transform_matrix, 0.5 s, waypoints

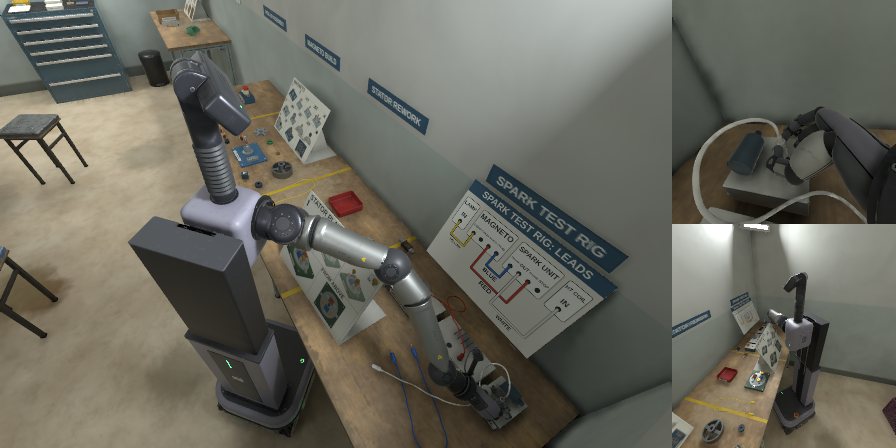R -73 -801 76, 49 -66 -57, -81 -59 0, 3, tips 16 27 90, 16 48 91, 5 38 53, -8 36 47. Base. Camera -432 -428 986, 66 19 -73, 30 -95 3
matrix: 0.334 -0.806 0.488 -0.073 -0.458 -0.592 -0.664 -0.801 0.824 -0.002 -0.567 0.076; gripper: 0.003; thumb: 0.016 0.027 0.090; index: 0.016 0.048 0.091; middle: 0.005 0.038 0.053; ring: -0.008 0.036 0.047
base: 0.000 0.000 0.000

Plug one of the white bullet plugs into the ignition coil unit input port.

matrix: 0.335 -0.806 0.488 -0.073 -0.458 -0.592 -0.663 -0.800 0.824 -0.001 -0.567 0.068; gripper: 0.000; thumb: 0.016 0.034 0.088; index: 0.017 0.042 0.088; ring: -0.008 0.035 0.047
